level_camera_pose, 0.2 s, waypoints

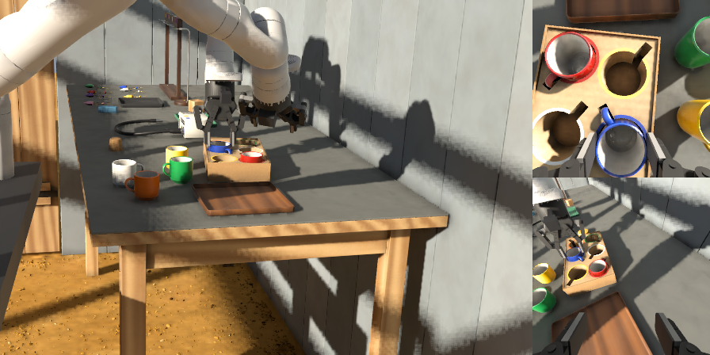R 33 319 1515, 9 64 77, 98 9 -18, 72. L -95 428 1808, 5 97 -25, -97 0 -23, 54. Camera 502, 1 28 96, 100 -5 0
R508580629509564577598509482072 L476607702505597475403500477054

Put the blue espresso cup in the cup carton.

L476607702506597475403500477040
